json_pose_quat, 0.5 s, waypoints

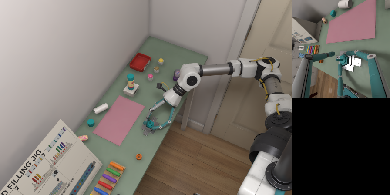R 553 -91 29, 27 68 -69, -26 -64 -73, 45, tips 0 -31 200, 26 11 198, -25 10 198. Base. Camera 164 471 1161, 35 -48 -81, -81 -59 0
{"arm": {"position": [0.553, -0.091, 0.029], "rotation": [0.388, -0.902, 0.175, -0.072], "gripper": 0.045, "thumb": [0.000, -0.031, 0.200], "index": [0.026, 0.011, 0.198], "middle": [-0.025, 0.010, 0.198]}, "base": [0.000, 0.000, 0.000]}

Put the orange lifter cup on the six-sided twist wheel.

{"arm": {"position": [0.542, -0.066, 0.112], "rotation": [0.302, -0.947, 0.044, -0.097], "gripper": 0.050, "thumb": [0.000, -0.032, 0.200], "index": [0.028, 0.015, 0.199], "middle": [-0.028, 0.015, 0.200]}}
